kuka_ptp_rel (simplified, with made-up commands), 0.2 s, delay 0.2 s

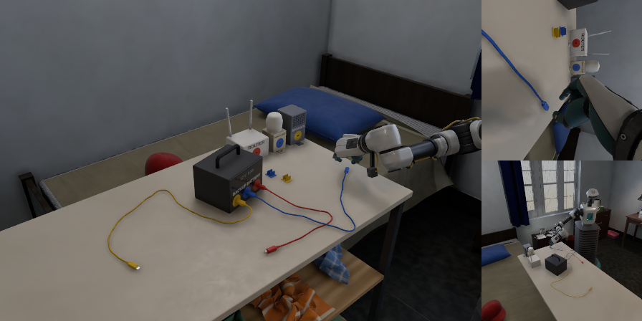R joints -1 55 112 1 -94 33, 376 -576 50, -35 -54 -77, 84 -55 0, 16, tips 15 25 124, 15 69 125, 6 44 74, -10 40 66, -22 39 60. Torso joints 244. Base. Camera 993 525 767, -19 -84 -51, -97 23 -1

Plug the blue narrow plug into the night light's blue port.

PTP_REL {A1 1.21, A2 -2.82, A3 -1.27, A4 -3.29, A5 -0.09, A6 -2.08}
GRIP(13.9)
SET_thumb({thumb_x -0.2, thumb_y 1.6, thumb_z -0.1})
SET_index({index_x 0.4, index_y -2.9, index_z 0.3})
